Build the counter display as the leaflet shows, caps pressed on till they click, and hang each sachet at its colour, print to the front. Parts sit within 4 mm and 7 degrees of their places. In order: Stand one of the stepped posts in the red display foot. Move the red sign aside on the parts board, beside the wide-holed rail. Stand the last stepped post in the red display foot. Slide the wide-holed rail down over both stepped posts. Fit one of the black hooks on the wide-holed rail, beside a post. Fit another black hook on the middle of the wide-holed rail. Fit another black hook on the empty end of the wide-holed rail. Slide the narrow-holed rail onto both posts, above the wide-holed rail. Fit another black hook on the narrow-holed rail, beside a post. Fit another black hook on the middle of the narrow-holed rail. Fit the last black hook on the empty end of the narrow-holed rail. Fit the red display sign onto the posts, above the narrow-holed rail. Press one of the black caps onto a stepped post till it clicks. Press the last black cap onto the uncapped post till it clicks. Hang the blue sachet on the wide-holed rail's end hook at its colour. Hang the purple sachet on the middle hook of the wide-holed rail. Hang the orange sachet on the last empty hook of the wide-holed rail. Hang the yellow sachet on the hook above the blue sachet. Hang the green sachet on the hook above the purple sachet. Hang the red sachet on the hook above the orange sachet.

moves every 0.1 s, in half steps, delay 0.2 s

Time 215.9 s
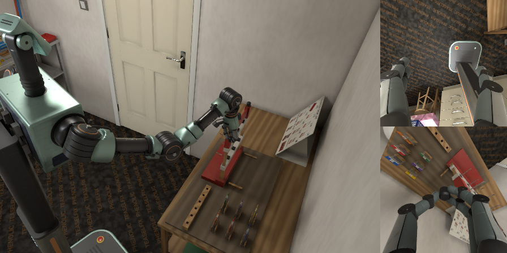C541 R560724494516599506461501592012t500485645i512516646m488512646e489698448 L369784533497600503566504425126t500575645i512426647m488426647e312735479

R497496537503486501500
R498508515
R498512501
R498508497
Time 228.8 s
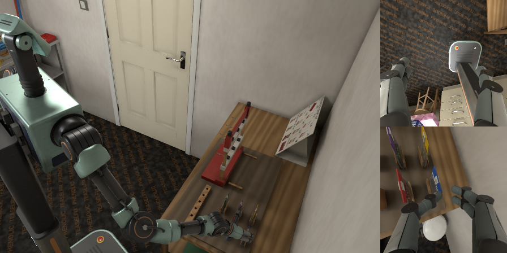C541 R574794412562575523568463437016t500489645i512522646m488523647e468718376 L369784533497600503566504425126t500575645i512426647m488426647e312735479

R505538527499502498500
R507532524499500498500
R504520514
R501510509
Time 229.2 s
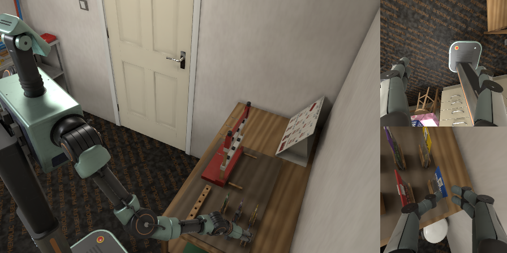C541 R575800415563575522567462437016t500489645i512522646m488523647e469722383 L369784533497600503566504425126t500575645i512426647m488426647e312735479

hold
R497498499
hold
hold
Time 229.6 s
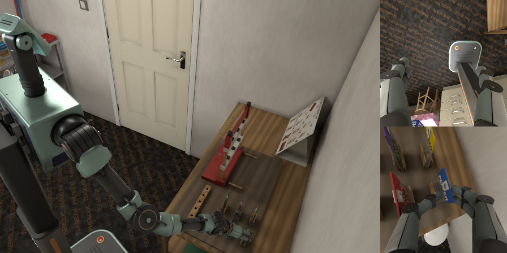C541 R576803417563575522567461437016t500489645i512522646m488523647e470724388 L369784533497600503566504425126t500575645i512426647m488426647e312735479

R499498503
hold
hold
hold
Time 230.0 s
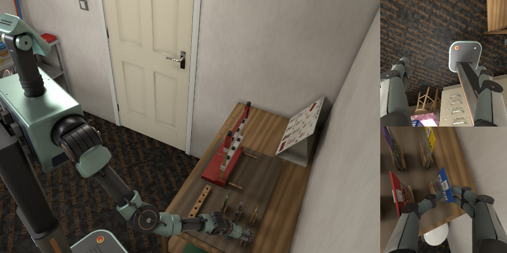C541 R576803417563575522567461437016t500489645i512522646m488523647e470724388 L369784533497600503566504425126t500575645i512426647m488426647e312735479

hold
hold
hold
R496498498
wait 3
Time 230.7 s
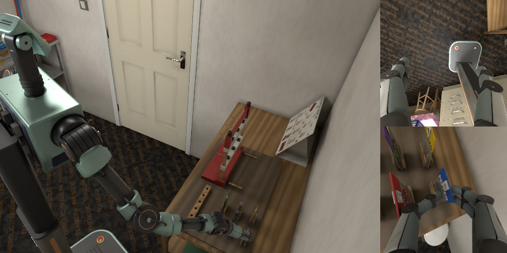C541 R576804417563575522567461437016t500489645i512522646m488523647e470724388 L369784533497600503566504425126t500575645i512426647m488426647e312735479

Rt500511495i500496501m500496501
hold
Rt500511495m500495500
Rt500506497i500496500m500495499
hold
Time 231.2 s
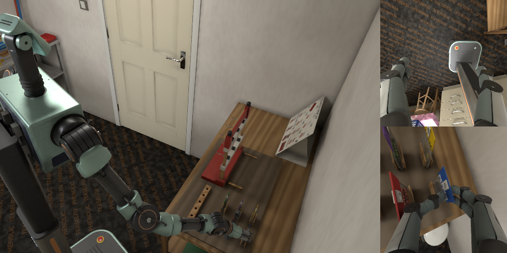C541 R576804417563575522567461437005t500498641i512520647m488520647e470724388 L369784533497600503566504425126t500575645i512426647m488426647e312735479

Rt500502499
Rt500502499i500496499
Rt500503499i500495498m500497500
Ri500494498m500496500
Rt500504499i500493497
Rm500496499
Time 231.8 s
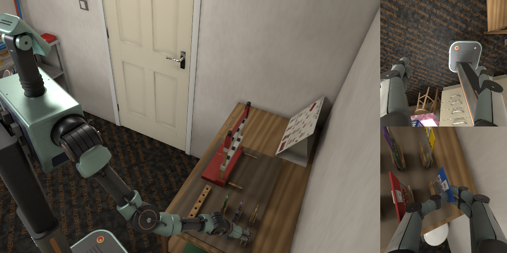C541 R576804417563575522567461437000t500501640i512517647m488517647e470724388 L369784533497600503566504425126t500575645i512426647m488426647e312735479

hold
R498492501
R498474501
R497450499
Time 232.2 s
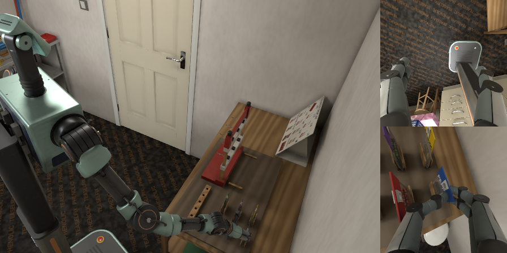C541 R576804417563575522567461437000t500501641i512516646m488516647e470724388 L369784533497600503566504425126t500575645i512426647m488426647e312735479

R497434499
R495428503
R495418522502498496500
R490414546506496494500
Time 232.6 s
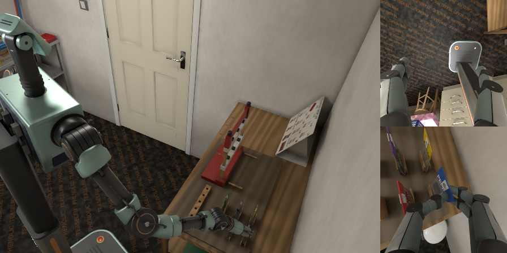C541 R576794417563575522567461437000t500501641i512516646m488516647e469721382 L369784533497600503566504425126t500575645i512426647m488426647e312735479

R482418570506492491500
R472430585508492490500
R462442596509492492500
R454456601512494493500
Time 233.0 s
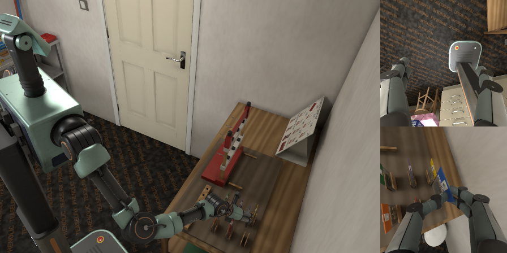C541 R574778428565571526568460438000t500501641i512516646m488516647e469716374 L369784533497600503566504425126t500575645i512426647m488426647e312735479

R448470602513494494500
R441482599514498496500
R436492602515500498500
R436502598514502501500
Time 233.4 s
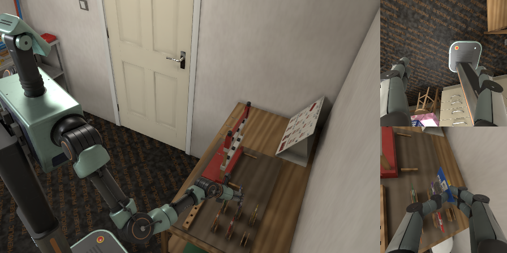C541 R565770449567565535569462438000t500501641i512516646m488516647e466720376 L369784533497600503566504425126t500575645i512426647m488426647e312736479

R435510596515504505500
R432514596516506507500
R431520594515508509500
R432524591515508512500
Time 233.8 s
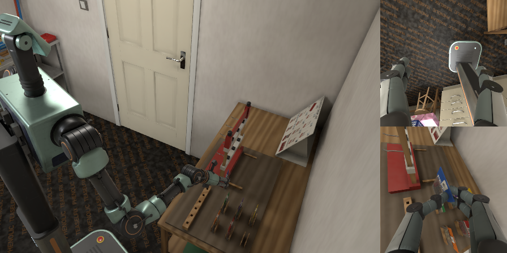C541 R552771469567563540567470432000t500501641i512516646m488516647e457732388 L369784533497600503566504425126t500575645i512426647m488426647e312736479

R432526591511508514500
R429530588509508515500
R431532587508506516500
R434532580505504516500
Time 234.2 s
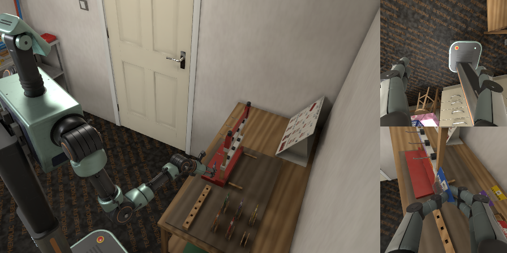C541 R538776489564565541565483426000t500501641i512516646m488516647e445741407 L369784533497600503566504425126t500575645i512426647m488426647e312735479

R445524564501502513500
R461516543501502509500
R479508522500500504500
hold
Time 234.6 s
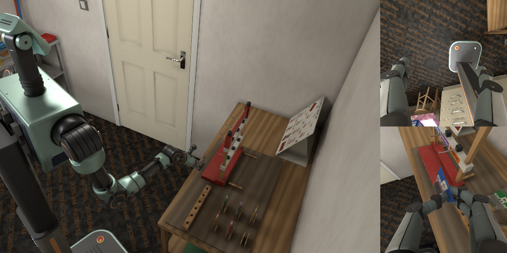C541 R526783504559570541564491424000t500501641i512516646m488516647e435743423 L369784533497600503566504425126t500575645i512426647m488426647e312735479

hold
hold
hold
hold
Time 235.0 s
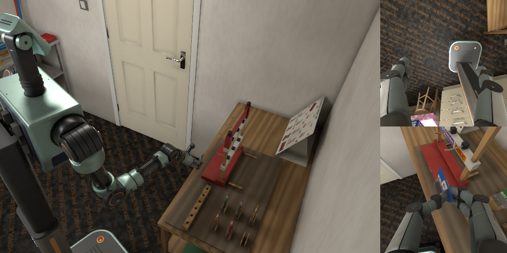C541 R524784506558571541564492424000t500501641i512516646m488516647e433743426 L369784533497600503566504425126t500575645i512426647m488426647e312735479

R501498497
hold
hold
hold
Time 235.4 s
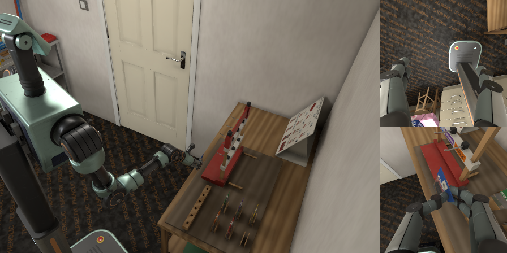C541 R524784506558571541564492424000t500501641i512516646m488516647e433743426 L369784533497600503566504425126t500575645i512426647m488426647e312735479

B504500504
B515498514
B531497529
B545496542
B554496550
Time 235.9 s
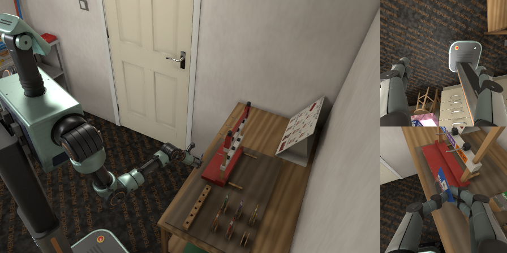C541 R524783508557570542565492425000t500501641i512516646m488517647e435743428 L369783534497600503567504426126t500575645i512426647m488426647e313735480

B554495550
B550496546
B537497535
B521499521
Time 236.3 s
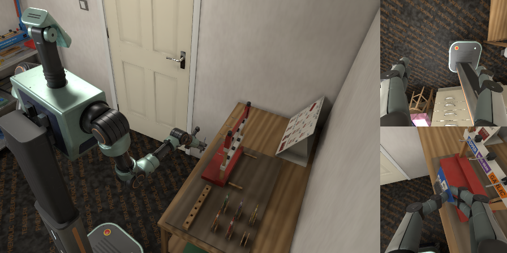C541 R531784543551571549575492434000t500501641i512516646m488517647e453743451 L374784547496600502576504435126t500575645i512426647m488426647e325736485

hold
hold
hold
hold
